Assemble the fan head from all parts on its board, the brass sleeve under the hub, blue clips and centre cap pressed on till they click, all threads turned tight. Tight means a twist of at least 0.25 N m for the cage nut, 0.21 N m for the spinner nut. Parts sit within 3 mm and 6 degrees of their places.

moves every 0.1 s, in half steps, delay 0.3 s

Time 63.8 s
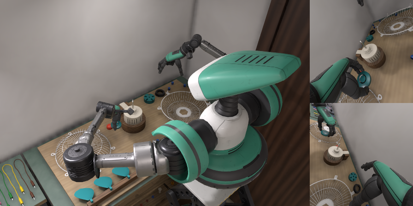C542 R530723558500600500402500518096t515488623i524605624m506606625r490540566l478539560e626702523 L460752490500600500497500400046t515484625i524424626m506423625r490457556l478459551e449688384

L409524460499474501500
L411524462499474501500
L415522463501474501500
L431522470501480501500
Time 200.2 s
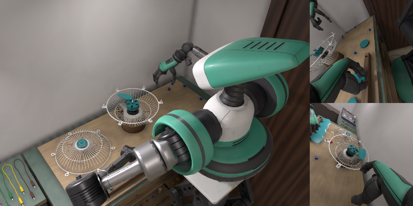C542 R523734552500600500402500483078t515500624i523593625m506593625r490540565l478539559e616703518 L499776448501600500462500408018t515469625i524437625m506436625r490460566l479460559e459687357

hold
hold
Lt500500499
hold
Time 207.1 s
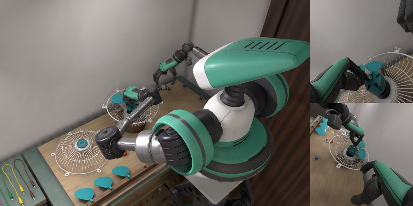C542 R523734552500600500402500483078t515500624i523593625m506593625r490540565l478539559e616703518 L477739519470593520568536436000t512459624i526448626m505451624r490457556l478458551e468701417

L492518506492500492500i496510496
L493518501i496508497
hold
L494518500497500500500
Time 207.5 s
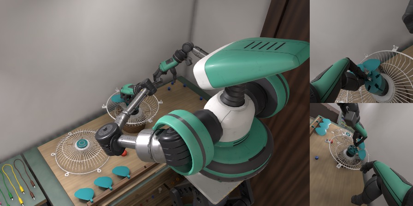C542 R523734552500600500402500483078t515500624i523593625m506593625r490540565l478539559e616703518 L476740521482598510570520431000t511459624i525450625m505450624r490457556l478458551e468699419

hold
L494514500
L494506500
L493494499e493490501
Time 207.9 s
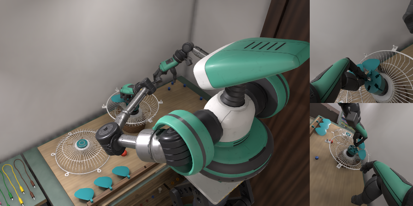C542 R523734552500600500402500483078t515500624i523593625m506593625r490540565l478539559e616703518 L476740521483598509570518431000t510459624i524450626m505450624r490457556l478458551e468699420

L494482500
L497468500
L500464500
L501470499
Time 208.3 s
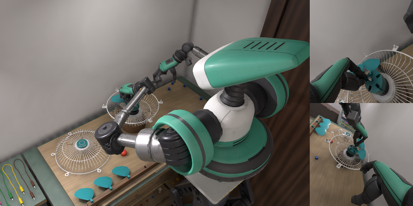C542 R523734553500600500402500483078t515500624i523593625m506593625r490540565l478539559e616703518 L475739521483598508571517431000t510459624i524449626m505450624r490457556l478458551e468698420

L501482499t506483494i497510496
Li496512495
Li497509496
hold
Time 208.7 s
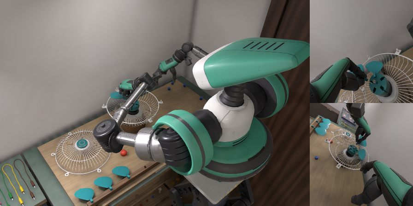C542 R523734552500600500402500483078t515500624i523593625m506593625r490540565l478539559e616703518 L475733521483598508570518431000t510459624i524449626m505450624r490457556l478458551e467696420

hold
L501502499504500504500
L504504499508498508500
L507510496513498513500
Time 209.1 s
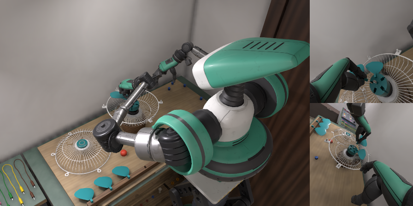C542 R523734553500600500402500483078t515500624i523593625m506593625r490540565l478539559e616703518 L475733521483598508571517431000t510459624i524450626m505450624r490457556l478458551e467696420

L508512494518498516500
L508514492521498518500
L507514493523498520500
L507516493521498521500e503512492
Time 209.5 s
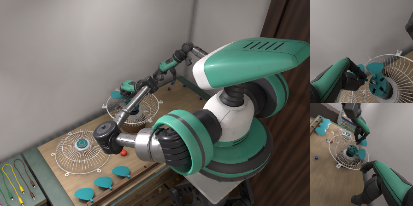C542 R523734553500600500402500483078t515500624i523593625m506593625r490540565l478539559e616703518 L476734520476596515570527434000t510459624i524450626m505450624r490457556l478458551e467697419

L508516494518498518500
L507514496514498514500
L506516497510500507500
L501514499
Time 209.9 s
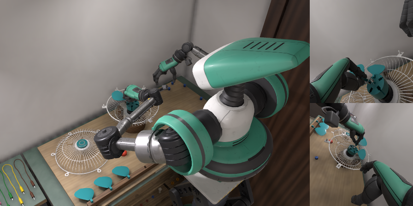C542 R523734552500600500402500483078t515500624i523593625m506593625r490540565l478539559e616703518 L477737519462588529565547441000t510459624i524450626m505450624r490457556l478458551e467701416

L499510499501500501500
L501506499
L506504497
L506502497499498499500
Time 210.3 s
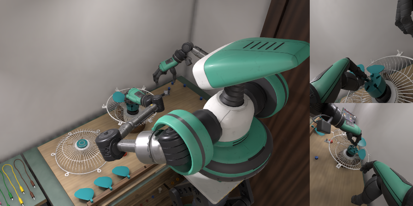C542 R523734553500600500402500483078t515500624i523593625m506593625r490540565l478539559e616703518 L477740519458584534563554444000t510459624i524450626m505450624r490457556l478458551e468703415

L503500497496498496500
L500500500490498487500
L496500504484498482500
L492500508480498477500
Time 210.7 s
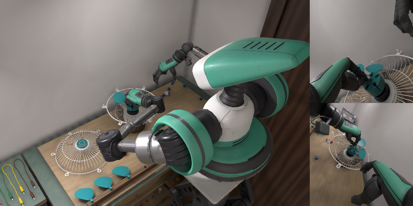C542 R523734553500600500402500483078t515500624i523593625m506593625r490540565l478539559e616703518 L478740519458584533564554444000t510459624i525450626m505450624r490457556l478458551e469704416

L489500508479500476500
L489502508477500475500
L487504510477500475500e499482516
L489506508479502476500e499482516
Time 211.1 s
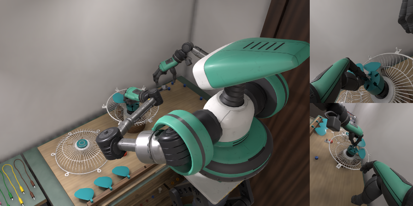C542 R523734552500600500402500483078t515500624i523593625m506593625r490540565l478539559e616703518 L477740519470593522571538440000t510459624i524450626m505450624r490457556l478458551e469703417

L489510508482502479500
L492514506487502484500
L493518504492500492500
hold
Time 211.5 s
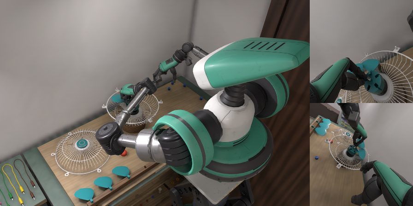C542 R523734552500600500402500483078t515500624i523593625m506593625r490540565l478539559e616703518 L476740521487599508574515435000t510459624i524450626m505450624r490457556l478458551e468699420

L496518501496500499500
hold
hold
hold
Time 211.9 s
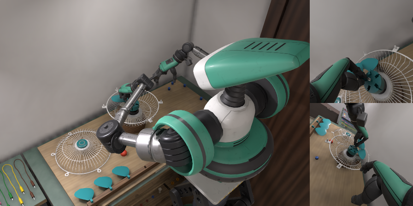C542 R523734552500600500402500483078t515500624i523593625m506593625r490540565l478539559e616703518 L476740521492600504575508434000t510459624i524451625m505450624r490457556l478458551e469698422

L497508500
L497496500
L496482501
L496470501
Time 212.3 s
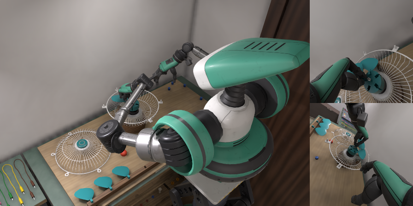C542 R523734552500600500402500483078t515500624i523593625m506593625r490540565l478539559e616703518 L476740521493600503575508434000t510459624i524451625m505450624r490457556l478458551e469698422

L499466499
L501470499
L501482499
L500494500
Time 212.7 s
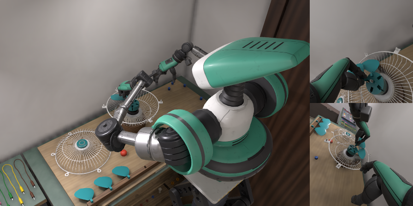C542 R523734553500600500402500483078t515500624i523593625m506593625r490540565l478539559e616703518 L475736522493600502575507434000t510459624i524450625m505450624r490457556l478458551e468697422

hold
hold
L501502499506498506500
L504504496511496511500
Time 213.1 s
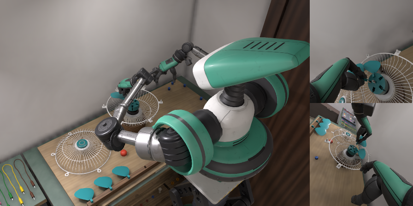C542 R523734553500600500402500483078t515500624i523593625m506593625r490540565l478539559e616703518 L476733521493600502575507434000t510459624i524450625m505450624r490457556l478458551e468696422

L507508493517496517500
L508512492521494521500e497512486
L510516493524492524500
L510514493525492525500
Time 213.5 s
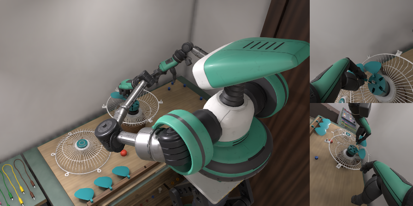C542 R523734553500600500402500483078t515500624i523593625m506593625r490540565l478539559e616703518 L476734521487599508575515436000t510459624i524450625m505450624r490457556l478458551e468697422

L510514493524494524500
L508514492521494524500
L508514494517494517500
L506516497511496511500
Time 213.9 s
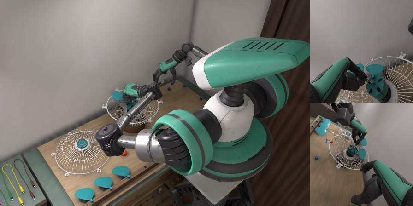C542 R523734553500600500402500483078t515500624i523593625m506593625r490540565l478539559e616703518 L477736520469592524574539445000t510459624i524450625m505450624r490457556l478458551e468700419

L501514499
L501510499
L501506499
L503504497
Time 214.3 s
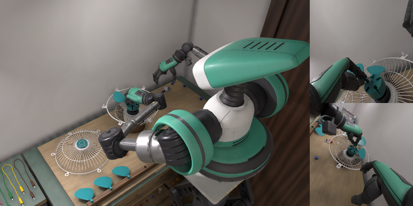C542 R523734553500600500402500483078t515500624i523593625m506593625r490540565l478539559e616703518 L478739519458585532570553452000t510459624i524450625m505450624r490457556l478458551e471704418

L504502496
L506502497497500497500i496511496m500506497
L500500500492500489500t507484494i497507497m500505497e496492504
L496498504486498480500
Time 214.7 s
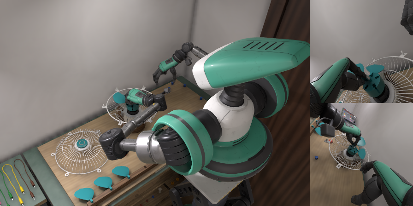C542 R523734553500600500402500483078t515500624i523593625m506593625r490540565l478539559e616703518 L478741519458585532570553452000t510459624i524450625m505450624r490457556l478458551e471705418

L492500508483498475500t507483494i497509496m500506497
L489500508482498473500t506484494i496514495
L489500508479500473500
L489502508479502473500
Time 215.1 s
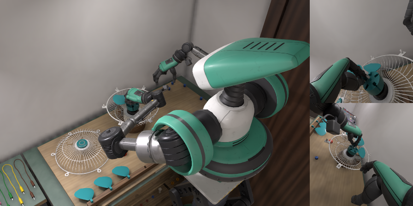C542 R523734552500600500402500483078t515500624i523593625m506593625r490540565l478539559e616703518 L478741519467591526575542450000t511458624i525447626m505450624r490457556l478458551e470704419

L489506508480502475500
L487508507483502477500
L492510506487502484500
L494514503493500493500e500494506
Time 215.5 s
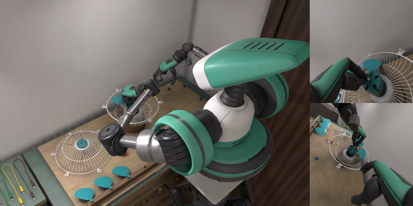C542 R523734552500600500402500483078t515500624i523593625m506593625r490540565l478539559e616703518 L477741520485598512581519445000t511458624i525448626m505450624r490457556l478458551e470702421

L494514500497500497500
hold
hold
L496504499
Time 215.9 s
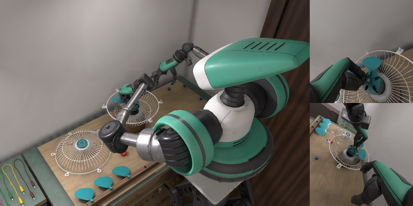C542 R523734552500600500402500483078t515500624i523593625m506593625r490540565l478539559e616703518 L476741521495600505582507443000t511459624i525449626m505451624r490457556l478458551e471700423

L496492499
L494478500
L497468500
L501466499
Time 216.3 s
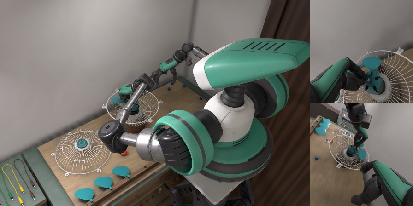C542 R523734552500600500402500483078t515500624i523593625m506593625r490540565l478539559e616703518 L476741521495600505582506443000t511459624i525449626m505450624r490457556l478458551e470700423

L503470500
L500482500
L500494500
hold
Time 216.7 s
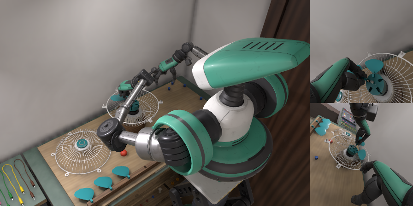C542 R523734553500600500402500483078t515500624i523593625m506593625r490540565l478539559e616703518 L476735521495600505582506443000t511459624i525449626m505450624r490457556l478458551e470698423

hold
L501502499504498504500
L504504496511496508500
L506510494516494513500
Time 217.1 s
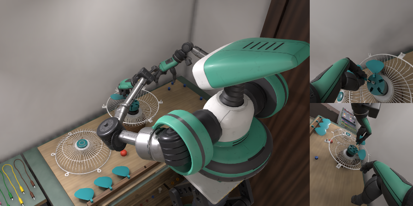C542 R523734553500600500402500483078t515500624i523593625m506593625r490540565l478539559e616703518 L476733521495600504582506443000t511459624i525449626m505450624r490457556l478458551e469697424

L507512493521492516500
L507512493524490518500e501514484
L508514492525490520500e503514489
L508514492525490520500
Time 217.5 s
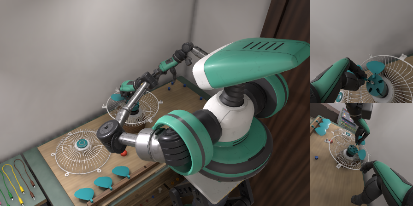C542 R523734553500600500402500483078t515500624i523593625m506593625r490540565l478539559e616703518 L476735521488598513583517447000t511459624i525449626m505450624r490457556l478458551e469699422

L510516493523490517500
L507514496516494513500
L504514499510496510500
L501514499
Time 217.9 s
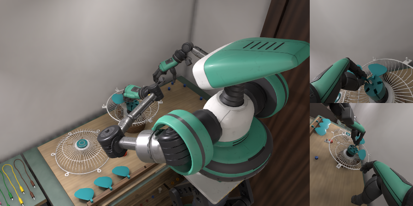C542 R523734552500600500402500483078t515500624i523593625m506593625r490540565l478539559e616703518 L477737520473592529583538458000t511459624i525449626m505450624r490457556l478458551e470703419

L500510497
L500506497
L503504497
L506502497
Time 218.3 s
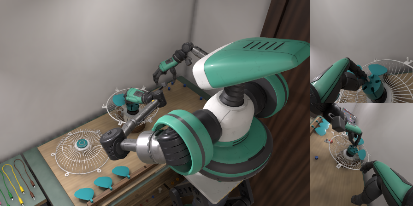C542 R523734553500600500402500483078t515500624i523593625m506593625r490540565l478539559e616703518 L478740520467588534581545463000t511459624i525449626m505450624r490457556l478458551e472705419

L506500497499500496500
L500500500492498489500
L496500504484498482500
L492498508477498477500
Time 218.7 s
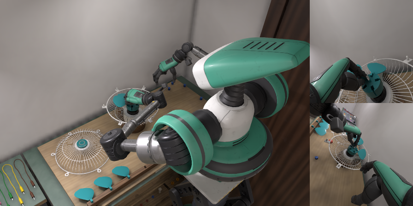C542 R523734553500600500402500483078t515500624i523593625m506593625r490540565l478539559e616703518 L478741519467588534582545463000t511459624i525449626m505450624r490457556l478458551e472706418

L490498510476498476500e500482520
L490500510477500475500
L490502510479502476500
L492502508480502477500
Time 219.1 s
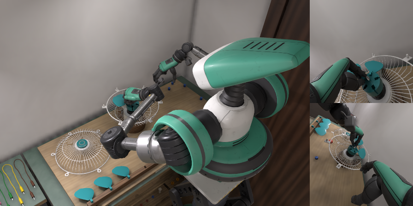C542 R523734552500600500402500483078t515500624i523593625m506593625r490540565l478539559e616703518 L478741520479595522587528460000t511459624i525449626m505450624r490457556l478458551e472705420

L493504507480502480500
L494508506486502486500
L496510504493500493500
L499508501497500497500
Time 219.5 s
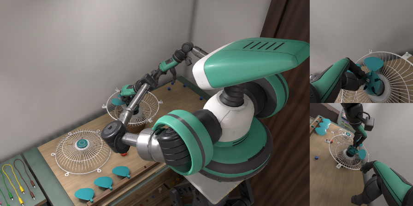C542 R523734552500600500402500483078t515500624i523593625m506593625r490540565l478539559e616703518 L476741521497600507590506456000t511459624i525449626m505450624r490457556l478458551e473702424

hold
hold
L501502501500508500500
L500502503500516500500
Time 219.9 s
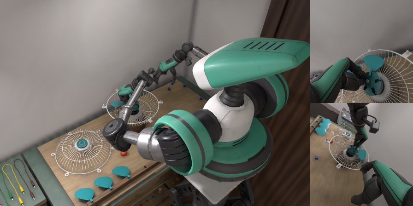C542 R523734552500600500402500483078t515500624i523593625m506593625r490540565l478539559e616703518 L476742521502600502590499456000t511459624i525449626m505450624r490457556l478458551e474701426

L501502504501526501500
L501502507501534501500
L501504507500538500500
L501504507500538500500e482492482
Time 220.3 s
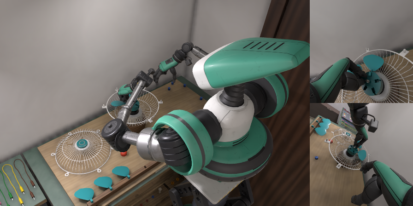C542 R523734552500600500402500483078t515500624i523593625m506593625r490540565l478539559e616703518 L476743522502600501586499449000t511459624i525449626m505450624r490457556l478458551e473701425

L501502507500538500500
L501500507500538500500
L501500507500538500500
L503500506500538500500
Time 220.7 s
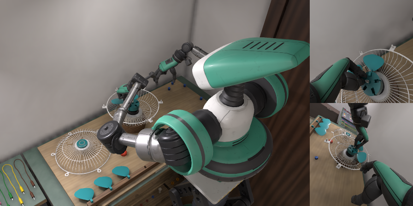C542 R523734553500600500402500483078t515500624i523593625m506593625r490540565l478539559e616703518 L476743523502600501569499428000t511459624i525449626m505450624r490457556l478458551e470700422

L503502506501538499500
L504502507501538499500
L504502507500538500500
L503500506500538500500
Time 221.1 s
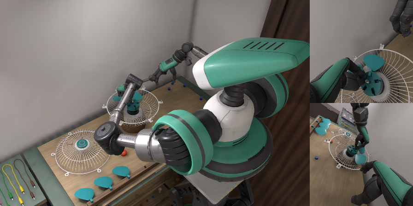C542 R523734553500600500402500483078t515500624i523593625m506593625r490540565l478539559e616703518 L476743525502600500546499411000t511459624i525449626m505450624r490457556l478458551e467698419

L503500506500538500500
L504500504500538500500
L504500504500538500500
L504500504500538500500
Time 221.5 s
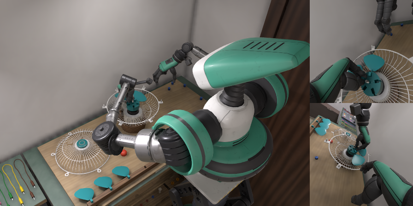C542 R523734552500600500402500483078t515500624i523593625m506593625r490540565l478539559e616703518 L477743526502600499519499402000t511459624i525449626m505450624r490457556l478458551e466697418

L506500506501536499500e501490510
L506500506501534499500
L504500504501528501500
L504500501501520501500
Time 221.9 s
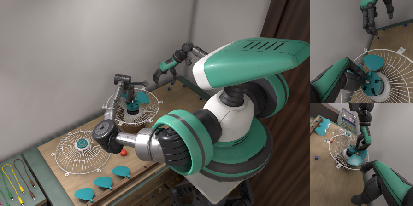C542 R523734553500600500402500483078t515500624i523593625m506593625r490540565l478539559e616703518 L478743527502600498491499400000t511459624i525449626m505450624r490457556l478458551e466696420

hold
L500500500
hold
hold
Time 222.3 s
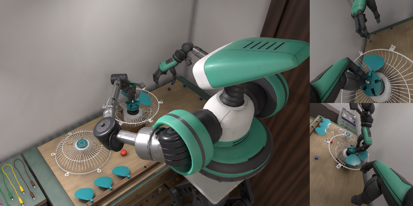C542 R523734552500600500402500483078t515500624i523593625m506593625r490540565l478539559e616703518 L479743528501600499473499404000t511459624i525449626m505450624r490457556l478458551e467695422

Lt505487496i497510497m500504498
Lt502496499i499503499m500502499
Lt500501500i500499500m500499500
Lt500501500i500498501
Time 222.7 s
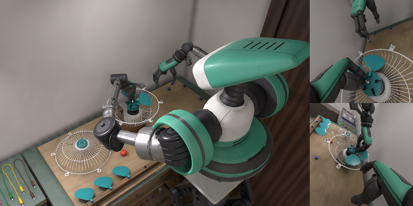C542 R523734552500600500402500483078t515500624i523593625m506593625r490540565l478539559e616703518 L479743528502600499473499404000t511459624i525449626m505450624r490457556l478458551e467695422

Lt500501500i500497501m500498500
Lt500502500i500497500m500497500
Lt501506499i499494499m500493500r500501501l500501501
Lt503513500i498485498m500486500r501503503l500502504
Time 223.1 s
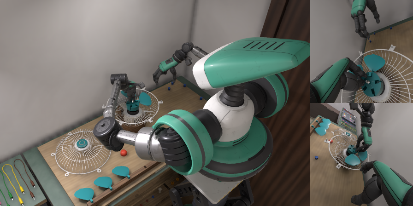C542 R523734553500600500402500483078t515500624i523593625m506593625r490540565l478539559e616703518 L479743528501600499473499404000t510461624i526448626m505449624r490457556l478458551e467695422

Lt504512500i499482498m501484501r500502506l500501503
Lt503506501i498488498m501491501r500501504l501501505
Lt502501501i499500500m501499501r500500503l501501504
L500498500t502499500m501503500r500500502l501501504
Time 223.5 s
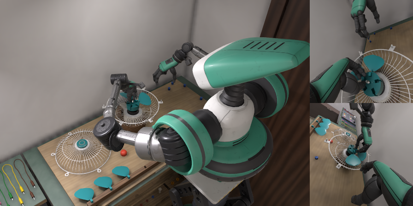C542 R523734553500600500402500483078t515500624i523593625m506593625r490540565l478539559e616703518 L479743528501600499473499404015t512468624i525438625m505439624r490460558l478460553e467695422

Lt502499500i500505501r500500502
L500498500r500500502l500500502
Lr500500502
Lt500499500r500500502
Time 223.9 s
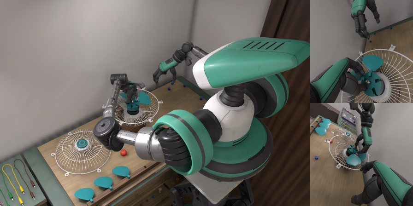C542 R523734552500600500402500483078t515500624i523593625m506593625r490540565l478539559e616703518 L479743528501600499473499404022t515471624i523434625m506435625r490460562l479461558e467695422

L500494500r500500502
L501480499
L501466493t499500500
L501458465500502500500
L501458434
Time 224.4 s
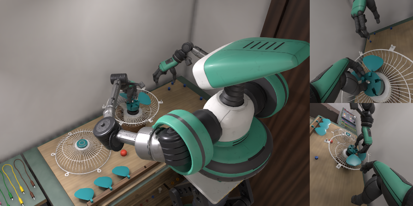C542 R523734553500600500402500483078t515500624i523593625m506593625r490540565l478539559e616703518 L479743528501600499473499404020t516471624i523436625m507435625r490460565l478461560e467695422

L501460414499502499500
L503466407499504499500
L504478402
L504492402500504500500e473490408
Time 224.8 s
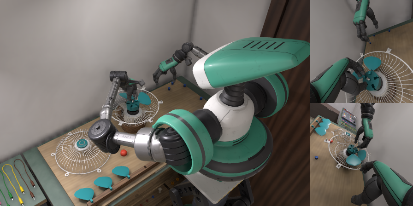C542 R523734553500600499402500483078t515500624i523593625m506593625r490540565l478539559e616703518 L479735521501600499472500404020t515471624i523436625m507435625r490460566l478461560e462693415

L504510402
L504528405497504500500
L504540408
L504548411499504499500
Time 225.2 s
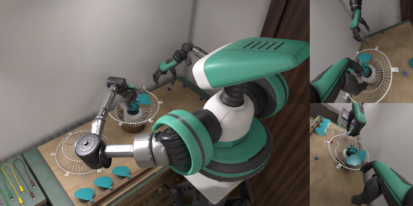C542 R523734552500600500402500483078t515500624i523593625m506593625r490540565l478539559e616703518 L479730501501600500470500405020t515471624i523436625m507435625r490460566l478461560e455692396

L503552412
L503552415
L503552418500504500500
L503552418
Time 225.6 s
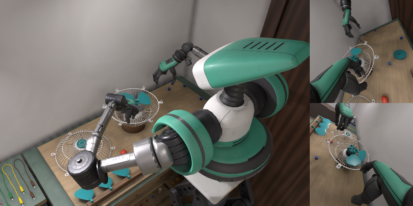C542 R523734553500600500402500483078t515500624i523593625m506593625r490540565l478539559e616703518 L480738482500600500468500405020t515471624i523436625m507435625r490460566l478461560e454691377

L501552417
L503552415500502500500
L503552415500504500500
L501552417
